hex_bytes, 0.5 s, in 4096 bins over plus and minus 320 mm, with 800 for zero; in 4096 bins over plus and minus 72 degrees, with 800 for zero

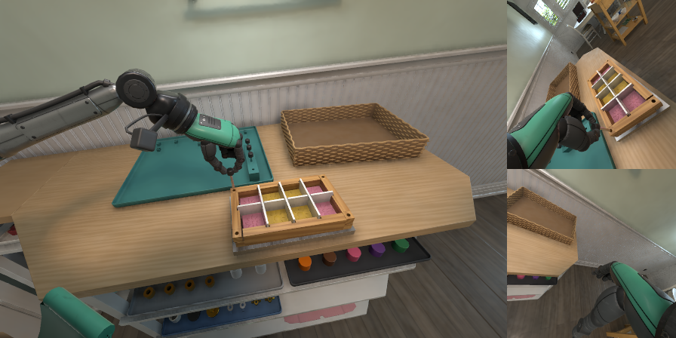R 471 93 99, 0 100 0, 39 0 92, 96, tips 15 -12 123, 21 106 124, 4 106 125, -13 107 122, -28 104 102. L -74 261 329, 1 99 16, -99 3 -13, 3, tips 15 -34 124, 16 -59 125, 6 -45 63, -10 -43 56, -22 -42 51. Base. Head 23 29. Camera 386, -5 63 78, 100 8 0

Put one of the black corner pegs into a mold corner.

80080080080080080000080080080080080080080080080080080080080080080080B80082A800800800FFF800800800800800800800800800800800800800800800800800800800800
